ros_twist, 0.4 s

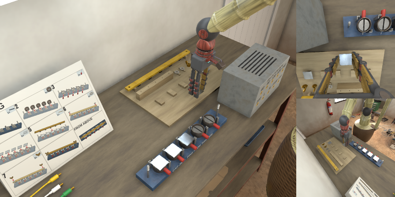R 538 188 938, 1 0 -100, -16 99 0, 45. Base. Camera -99 910 1740, 60 -44 -67, -59 -81 0

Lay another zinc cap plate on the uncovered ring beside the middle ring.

twist: {linear: {x: -0.171, y: 0.145, z: -0.003}, angular: {x: 0.00, y: 0.00, z: 0.00}}
gripper: {position: 0.035}
cmd_vel: {linear: {x: 0.000, y: 0.000}, angular: {z: 0.000}}
